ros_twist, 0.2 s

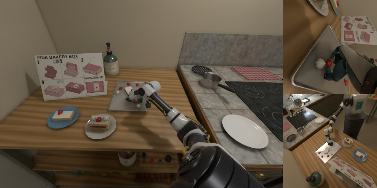R 541 -482 862, 31 -29 -91, 73 68 4, 21, tips 17 22 106, 17 72 108, 6 43 74, -10 40 66, -22 39 59. Base. Head -45 37. Camera 74 -66 1446, 54 -55 -63, -70 -71 3

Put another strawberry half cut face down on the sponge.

twist: {linear: {x: 0.000, y: 0.000, z: 0.000}, angular: {x: 0.00, y: 0.00, z: 0.00}}
gripper: {position: 0.021}
thumb: {thumb_x: 0.000, thumb_y: 0.000, thumb_z: 0.000}
index: {index_x: 0.000, index_y: 0.000, index_z: 0.000}
middle: {middle_x: 0.000, middle_y: 0.000, middle_z: 0.000}
ring: {ring_x: 0.000, ring_y: 0.000, ring_z: 0.000}
little: {little_x: 0.000, little_y: 0.000, little_z: 0.000}
cmd_vel: {linear: {x: 0.000, y: 0.000}, angular: {z: 0.00}}
head: {pan: 0.00, tilt: 0.00}
